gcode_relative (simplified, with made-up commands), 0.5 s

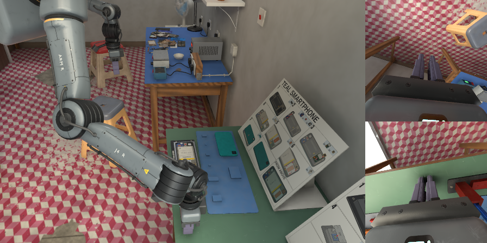R -7 -678 12, 0 0 -100, 77 64 0, 9. L 455 70 137, -1 0 -100, 62 79 -1, 15. Base. Camera -405 -906 721, 68 44 -58, 56 -83 3

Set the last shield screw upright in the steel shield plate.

T1 G91 G1 X0.0 Y-0.1 Z0.9 A0.1 B-0.1 C0.0 S7.5
